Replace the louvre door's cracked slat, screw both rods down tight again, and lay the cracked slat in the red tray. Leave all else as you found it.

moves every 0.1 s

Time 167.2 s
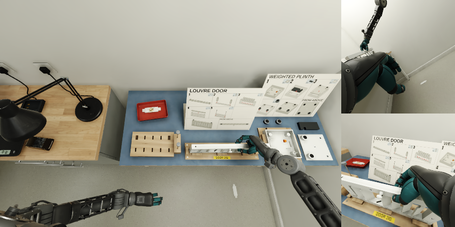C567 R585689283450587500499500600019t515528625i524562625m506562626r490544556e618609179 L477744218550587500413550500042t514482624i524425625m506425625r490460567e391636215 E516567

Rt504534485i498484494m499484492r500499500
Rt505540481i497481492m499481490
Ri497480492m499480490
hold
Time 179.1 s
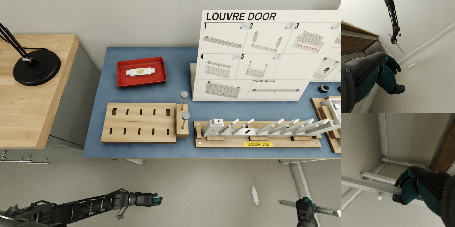C567 R670712213586551504495501600018t515529625i524561625m507562626r490544556e615602156 L477744218550587500413550500042t514482624i524425625m506425625r490460567e391636215 E516567

R500502500 L500502500
R500507500e500507500 L500507500e501507500
R500513500e501513500 L501513500e500514500
R500518500t503528490i497487496m498486494e501519500 L501518500e500519500
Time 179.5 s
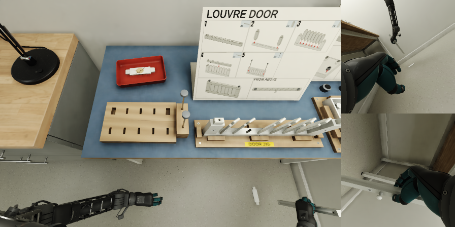C567 R670713213586551504495501600018t515529625i524561625m508562626r490544556e614603156 L477744218550587500413550500042t514482624i524425625m506425625r490460567e392636215 E516567

R501522500e499523501 L500523500e503522500
R500526500e497527501 L500526500e506524500
R500524500e498524500 L500524501e503522500
R500520500e500521500 L499521500e500521500
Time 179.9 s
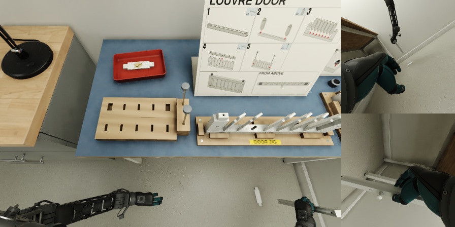C567 R670714213586551504495501600018t515529625i523562626m507562626r490544556e614605157 L477746218550587500413550500042t514482624i524425625m506425625r490460567e393637215 E516567

R500519500t503526490i498487495e500520500 L500520500e500520500
R500519500e500519500 L500519499e500520500
R500520500e500520500 L500520500e500520500
R501520500t503528489m499486493e500521500 L500521500e500521500
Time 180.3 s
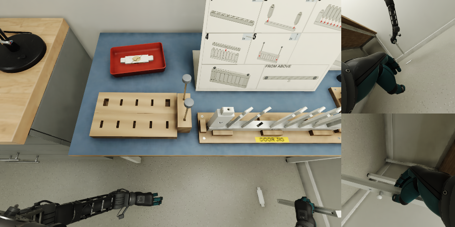C567 R670714213586551504495501600018t515528624i523562625m507562626r490544556e614604157 L477746218550587500413550500042t514482624i524425625m506425625r490460567e393637215 E516567

R500521500t503530489i498486495e500521500 L501521500e501521500
R500519500e501519500 L501519500e499520500
R500519500t503531488m498485493e501519500 L500519500e498520500
R500520500e500520500 L499520500e499521500
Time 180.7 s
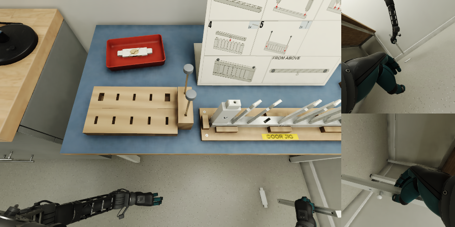C567 R670714213586551504495501600018t515529624i523562625m507562626r490544556e614604157 L477745218550587500413550500042t514482624i524425625m506425625r490460567e393637215 E516567

R500521500t503530489e500521500 L500521500e501521500
R500521500e500521500 L500521500e501521500
R500520500t502531488e500520500 L500520500e500521500
R500518500e501519500 L500519500e499520500
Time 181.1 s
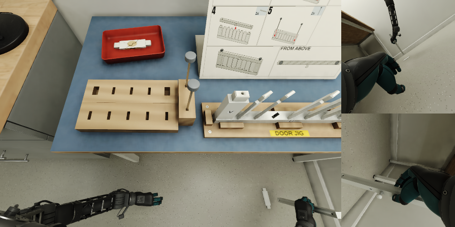C567 R670714213586551504495501600018t515529624i523562626m505561626r490544556e614604157 L477746218550587500413550500042t514482624i524425625m506425625r490460567e393637215 E516567

R501514500e503514499 L500515500e495518500
R500509500e504509499 L500509500e494512500
hold
hold
